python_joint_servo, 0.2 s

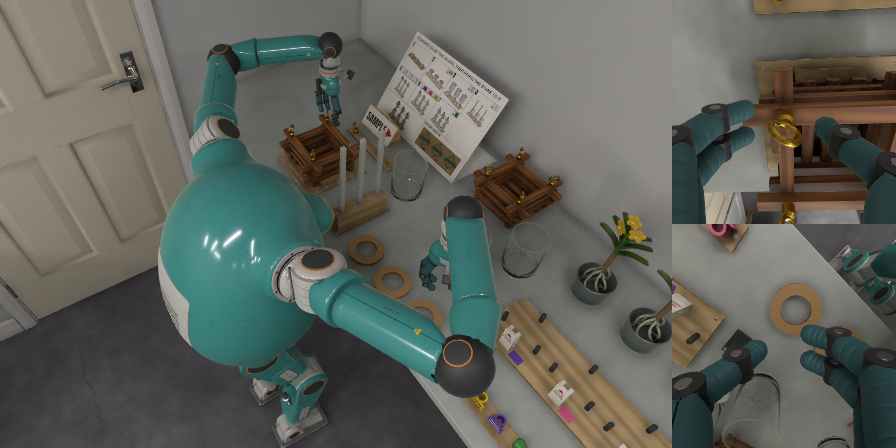R joints 95 102 -68 134 112 -89 -80, 305 -313 206, -1 -1 -100, -70 71 0, 25, tips 0 -22 146, 12 21 147, -12 20 146. L joints 63 82 -42 100 -88 97 -63, 446 393 139, -1 0 -100, -9 -100 0, 47, tips 0 33 145, 12 -31 146, -12 -31 146. Torso joints 475. Base. Camera -232 -705 1178, 34 53 -78, 85 -53 1
right.servo_j([1.659, 1.781, -1.191, 2.337, 1.949, -1.561, -1.401])
right.gripper.move(0.025)
right.move_thumb(0.000, -0.022, 0.146)
right.move_index(0.012, 0.021, 0.147)
right.move_middle(-0.012, 0.020, 0.146)
left.servo_j([1.101, 1.439, -0.739, 1.742, -1.530, 1.695, -1.096])
left.gripper.move(0.047)
left.move_thumb(0.000, 0.033, 0.145)
left.move_index(0.012, -0.031, 0.146)
left.move_middle(-0.012, -0.031, 0.146)
torso.move(0.475)
base.move(0.000, 0.000, 0.000)

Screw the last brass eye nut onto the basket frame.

right.move_thumb(0.000, -0.021, 0.146)
right.move_middle(-0.012, 0.021, 0.146)
left.servo_j([1.106, 1.439, -0.737, 1.741, -1.527, 1.701, -1.096])
left.gripper.move(0.043)
left.move_thumb(0.000, 0.029, 0.145)
left.move_index(0.012, -0.027, 0.146)
left.move_middle(-0.012, -0.027, 0.146)
